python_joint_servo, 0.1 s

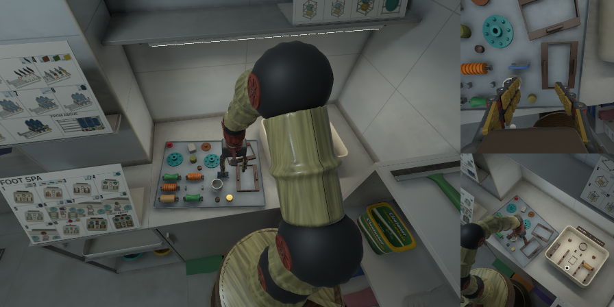R joints 17 1 38 108 -1 32 14, 451 -132 949, 0 -1 -100, -51 -86 0, 72. Torso joints 255. Base. Camera 38 150 1738, 50 -32 -81, -54 -84 0
arm.servo_j([0.304, 0.022, 0.670, 1.886, -0.009, 0.555, 0.238])
arm.gripper.move(0.072)
torso.move(0.255)
base.move(0.000, 0.000, 0.000)

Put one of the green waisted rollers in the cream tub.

arm.servo_j([0.180, 0.014, 0.677, 1.901, 0.013, 0.542, 0.341])
